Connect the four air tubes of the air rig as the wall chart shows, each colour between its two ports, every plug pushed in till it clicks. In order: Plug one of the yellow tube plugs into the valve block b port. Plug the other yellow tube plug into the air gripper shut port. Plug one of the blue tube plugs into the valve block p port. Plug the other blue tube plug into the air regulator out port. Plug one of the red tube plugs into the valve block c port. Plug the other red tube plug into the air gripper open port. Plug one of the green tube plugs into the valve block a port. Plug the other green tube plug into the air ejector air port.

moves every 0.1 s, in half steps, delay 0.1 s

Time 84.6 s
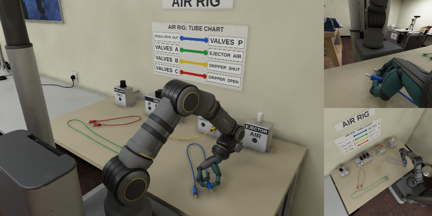C523 R535646415502579438400500498004t514526590i516546591m506537553e511562411

R500416500m500500499
R500436500t501510495i502489493
R500462500t501509495
Rt501508496i502491494
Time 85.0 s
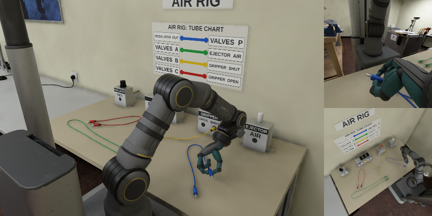C523 R535631415502579439400500498003t514526590i516546591m506538553e506557407

hold
hold
hold
B500502500
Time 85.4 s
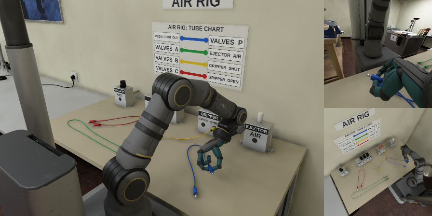C523 R535629415501579438400500498003t514526590i516546591m506537552e506557407

B500508500
B500518500
B500529500
B500539500
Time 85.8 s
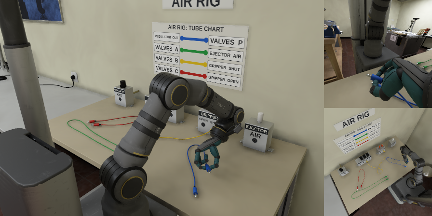C523 R532629418501579438400500498003t514526590i516546591m506537552e503557409

B500548500
B500556501
B500562501
B500567500
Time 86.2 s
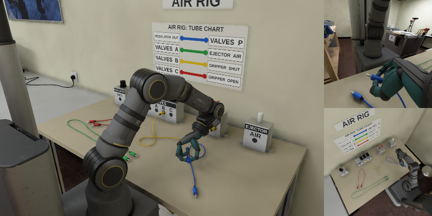C523 R516629430501579438400500498003t514526590i516546591m506537552e489557420

B500571500
B500574500
B499575501
B499574500
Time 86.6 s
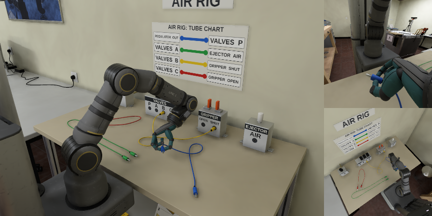C523 R496629446501579438400500498003t514526590i516546591m506537552e467557437

B500572500
B500569500
B500564501
B500557501
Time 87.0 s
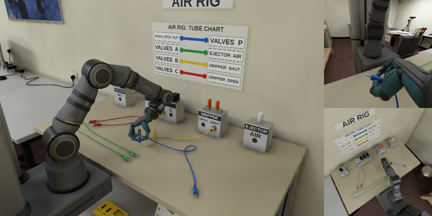C523 R471629466502579438400500497003t514526590i516546591m506537552e444557455

B500549500
B500540500
B500531500
B500521500
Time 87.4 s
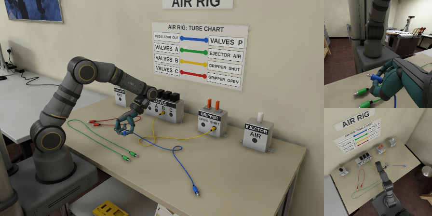C523 R456629478502579438400500497003t514526590i516546591m506537552e428557468

B500511500
hold
hold
hold
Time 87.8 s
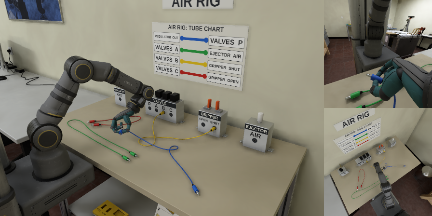C523 R453629480502579438400500497003t514526590i516546591m506537552e423557472

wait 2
R499502504500502500500
R496508511500508500500
R491518522500516500500
R484528537500526500500e520516504
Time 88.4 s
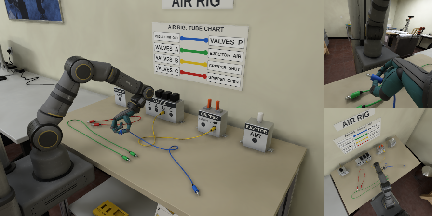C523 R453629480501579438400500498003t514526590i516546591m506537552e423557472

R478534550502536501500e526520504
R470540566502548501500e531522502
R466540581503560499500t500509495i502490494e532522500
R462538599503574499500t501512493i503488492e531522495
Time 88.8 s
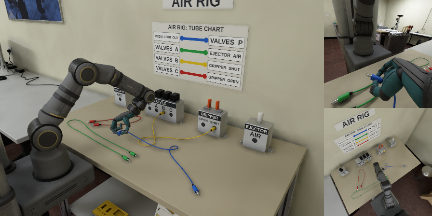C523 R449634487491579439401500515003t514526590i516546591m506537552e427560473

R460532617503590499500t501514492i503486491e527518488
R462524639504608499500t502516491i504484489e521510480
R468514658504622499500t502518489i504482487e510498474
R479504670504632499500t502519489i504481486e500486473
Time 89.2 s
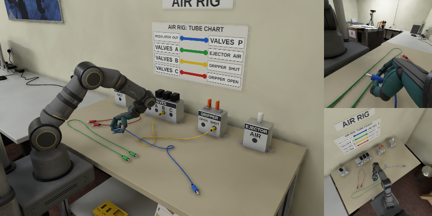C523 R442640505467579449417501555003t514526590i516546591m506537552e431563472

R496496675503634499500e488478477
R512490672503634497500e478474484
R525488664503632497500
R535486646503630497500
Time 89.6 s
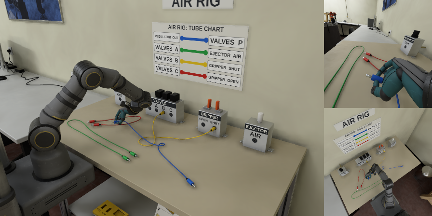C523 R439641532443580482471501596002t512527590i516546591m506537552e431561469

R543484621501628496500
R549482596501626496500e456466486
R550484566499618496500t506518488i504482486e468472475
R544488539499604496500e493484464
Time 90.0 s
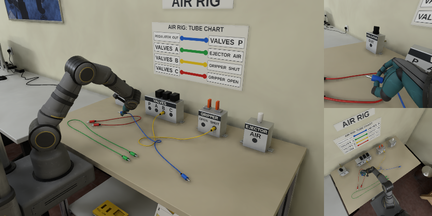C523 R444638555446581522538500593002t511527590i516546591m506537552e425556468

R536492518497584497500e508494461
R530492503497572497500e502494473
R528492497499568497500e475486498
R525490493499566496500
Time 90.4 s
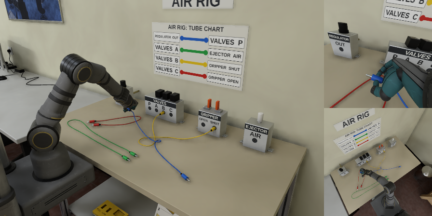C523 R450638560462582542575501566002t513527590i516546591m506537552e424554463

R523490488501564496500
R524488483501566496500
R528486473499574497500
R531484470498584499500
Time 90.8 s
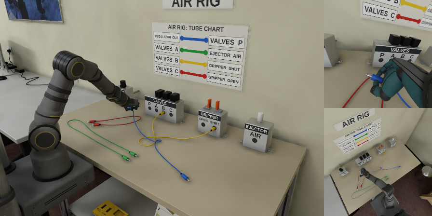C523 R455636560482583554595500532002t513527590i516546591m506537552e416551466

R529480474496586501500
R529476482496584501500
R526474491496576501500e514518534
R520476498496570501500e524524537
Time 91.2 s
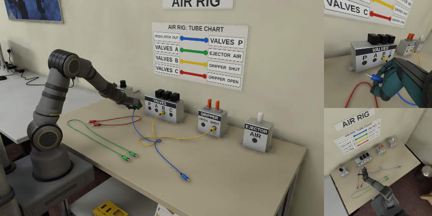C523 R461633556507583556599500488002t513527590i516546591m506537552e412551470

R515478500496562501500e526526538
R509482499496556501500e524528537
R503486497497548501500e519526533
R499488496497540501500e516522528
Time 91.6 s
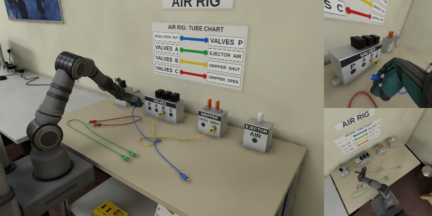C523 R464629555525584548589499454002t514527590i516546591m506537552e416554475

R498492493497534501500i504482487e512518523
R497494495497526501500t502514491i503486491e509514518
R497496497500518500500t502511493i503488493
R499498497t502507495i502492495m500501500
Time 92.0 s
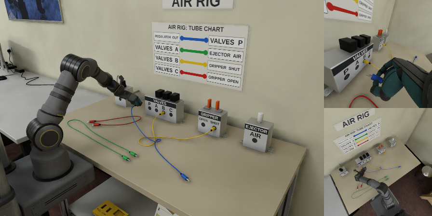C523 R464628554534585541578499437002t514527590i516546591m506537552e418557479

Ri502491495
R501500498500502500500t501507496
hold
hold
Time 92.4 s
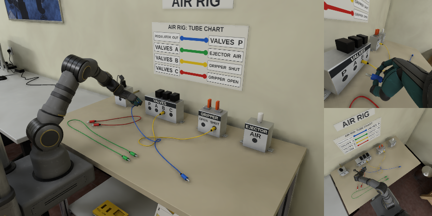C523 R464628554536585540575499434003t514527590i519547592m506538552e418558480

R502502501
R506516506
R512534514
R520554523
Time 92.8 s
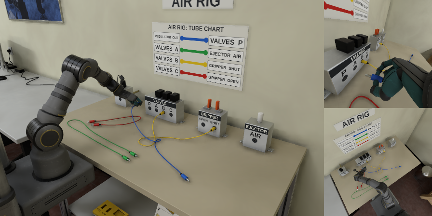C523 R464628554536585540575499434004t514527590i518547592m506538552e418558480

R526564531
R530560537500500500500
R532552538
R527538534t502508495i499489493
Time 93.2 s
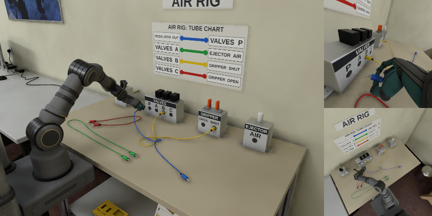C523 R468637559536585539575499434004t514527590i518547592m506538552e422565486

R523528526t503511494i500487492
R515516518t503513493i500485490
Rt502509495i500489493
Rt501507496i501491495
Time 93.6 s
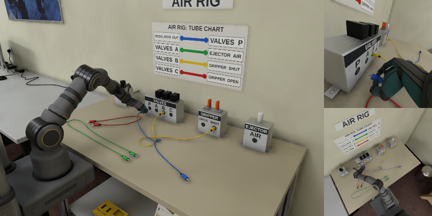C523 R471642563536585539575499434003t515527590i516547591m506538552e424571491

hold
hold
hold
hold
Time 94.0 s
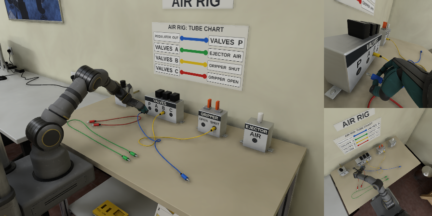C523 R472643564536585539575499434004t515527590i515547592m506538552e424571491

R500498500
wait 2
R504498506500498500500
R507500511
R512500516500496500500
R513502517
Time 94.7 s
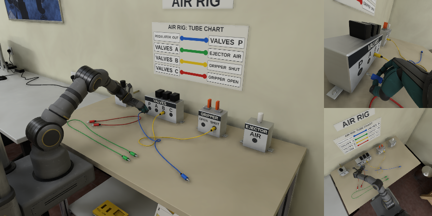C523 R472643565535585540575499434004t515527590i515547592m506538552e424572491

R512500514
R511500512
R509498511
R509498511
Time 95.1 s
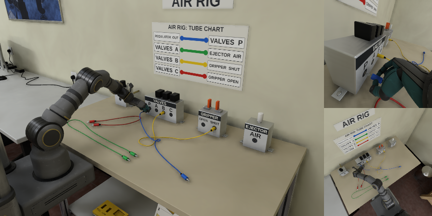C523 R474643567535585540576499435004t515527590i515547592m506538552e424574493

R509496511
R508496509
R508496509
R509498511i502489493
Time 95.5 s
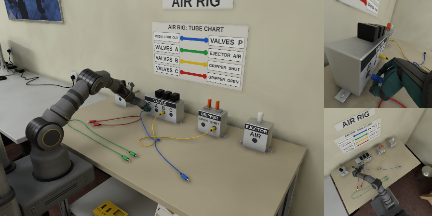C523 R475642569535585540576499435004t515527589i515547592m506538552e425575494

R510500516t501510495i503487491
R511500518t501512494i503485490
R509500518t501514493i503483488
R511500518t502516492i504482487
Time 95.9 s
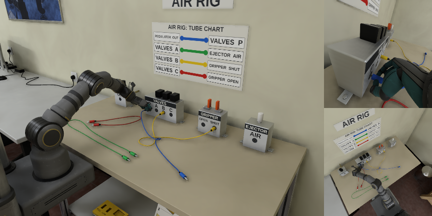C523 R476642570535585540576499435003t514527589i515547591m506538552e425577495

R510500520t503518490i505480485
R510500520
R509500518
Rt504518490i504481486
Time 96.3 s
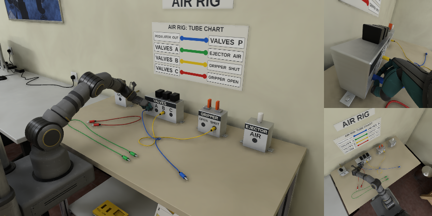C523 R477643572535585539576499435003t513528589i515547591m506538552e425579496

R508500515
hold
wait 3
R503500505
R498498499
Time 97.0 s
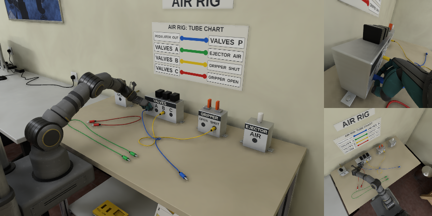C523 R477642572535585540576499435002t511528589i515548592m506538552e425580497

R497498497
R496498494
hold
hold
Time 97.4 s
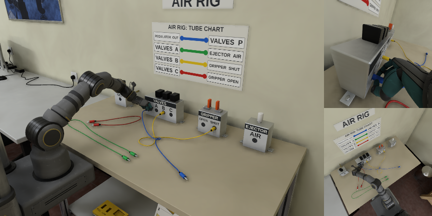C523 R477643572535585540576499435003t513528589i516548592m506538552e425578496

R499498502
R503498505t502514492i503484489
Rt501505498i501494497
Rt500499500i500500501
Rt500498500i500501500
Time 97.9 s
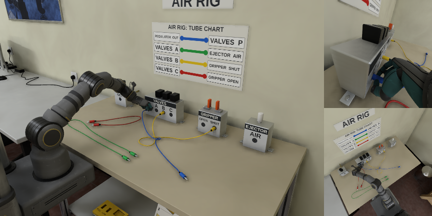C523 R477642572535585540576499435003t513528589i516548592m506538552e425579496

R503500503t501498500i500501500
Rt501497500i500501499
Rt500494500i499506499m500499502
Rt500493501i499510499m500499505
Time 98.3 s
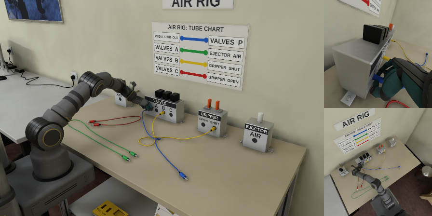C523 R477642572535585540576499435007t513525589i515551592m506538552e425579496

Rt500496501m500498506
Ri499504500m500498505
Rt501501500m499498505
R499498502i500499500m499499505
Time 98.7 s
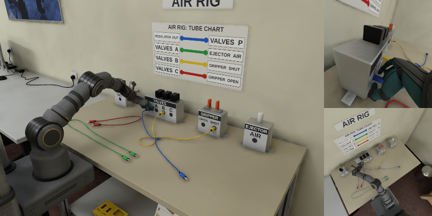C523 R477642572535585540576499435016t513519590i514560591m506536557e425579496

R496494501i500499500m499500505
R494486498m500501505
R494474494m500502505
R491456489m500503504
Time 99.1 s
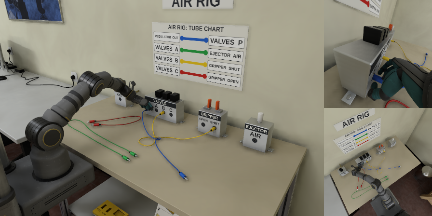C523 R476641572535585540576499435014t514520590i514559592m505535562e424578496

R485442481m500501500
R479432472
R474428464
R470434461m500500499
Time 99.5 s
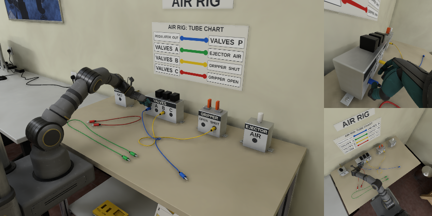C523 R474634570535585540576499435015t514520590i514559592m505537564e423573493

R472444464m500500499
R479462472
hold
hold
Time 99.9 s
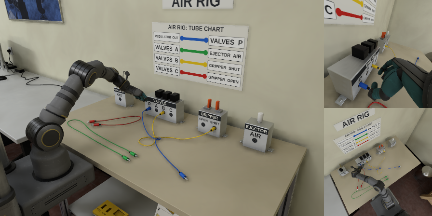C523 R470625564535585540576499435015t514520590i514559592m505537563e421564486

hold
hold
R503500499
R520498490495496496500
R565494468485486487500
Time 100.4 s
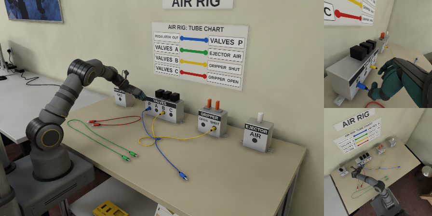C523 R470624564535585540576499435015t514520590i514559592m505537563e420564486

R630488428467470473500
R695484369441452460500
R737486297411438457500
R742498218381430466500e506452395
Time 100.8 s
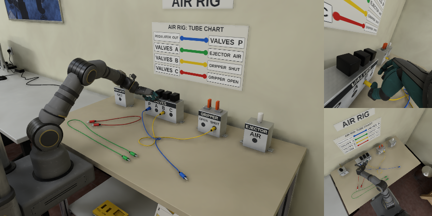C523 R490622552542586530584476451015t514520590i514559592m505537563e423562481

R707518144356428483500
R641540092346430507500
R563560075352436530500
R490570104372446547500
